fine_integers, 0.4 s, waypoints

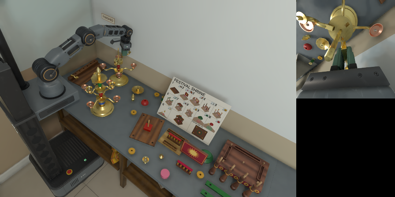R 665 -16 1023, -8 4 -100, 42 91 0, 11. Base. Camera -260 -1022 1879, 57 43 -70, 67 -73 9
66476,-1598,102268,-6595,-29829,-270,1146,0,0,0

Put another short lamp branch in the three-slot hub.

66538,-1426,102147,-6529,-29838,-265,809,5,0,0
